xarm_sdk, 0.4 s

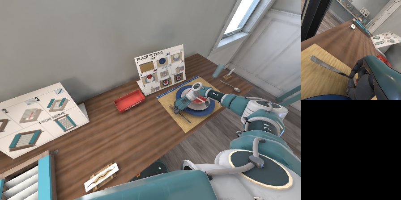R 421 -282 10, -6 22 -97, -32 92 23, 0, tips 17 37 106, 19 54 107, 7 45 62, -10 43 56, -22 42 51. Base. Camera 124 -20 666, 56 -12 -82, -21 -98 0
arm.set_servo_cartesian([421.0, -282.1, 10.2, 166.6, 0.8, -161.1])
arm.set_gripper_position(0)
arm.move_thumb(16.9, 37.5, 106.0)
arm.move_index(19.2, 54.1, 107.4)
arm.move_middle(6.7, 45.1, 62.2)
arm.move_ring(-9.9, 42.9, 55.6)
arm.move_little(-21.7, 41.7, 50.9)
base.move(0.0, 0.0, 0.0)

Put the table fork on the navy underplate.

arm.set_servo_cartesian([421.1, -282.1, 8.9, 166.6, 0.8, -161.1])
arm.set_gripper_position(3)
arm.move_thumb(17.4, 41.4, 104.1)
arm.move_index(19.3, 51.1, 105.9)
arm.move_middle(6.7, 44.8, 62.6)
arm.move_ring(-10.0, 43.2, 55.4)
arm.move_little(-21.1, 40.8, 51.5)
base.move(0.0, -0.1, 0.0)
